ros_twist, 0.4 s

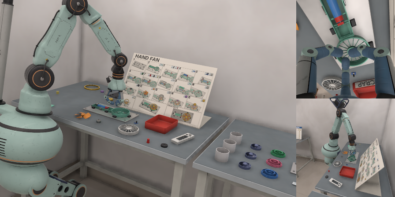R 303 -204 59, 0 2 -100, 62 -78 -2, 13, tips 0 -15 132, 13 8 132, -13 7 132. Base. Camera -1092 -1137 646, 84 44 -30, 49 -87 9

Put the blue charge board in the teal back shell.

twist: {linear: {x: -0.030, y: -0.177, z: -0.011}, angular: {x: -0.02, y: 0.00, z: -0.65}}
gripper: {position: 0.014}
thumb: {thumb_x: 0.000, thumb_y: 0.000, thumb_z: 0.000}
index: {index_x: 0.000, index_y: 0.000, index_z: 0.000}
middle: {middle_x: 0.000, middle_y: 0.000, middle_z: 0.000}
cmd_vel: {linear: {x: 0.000, y: 0.000}, angular: {z: 0.000}}
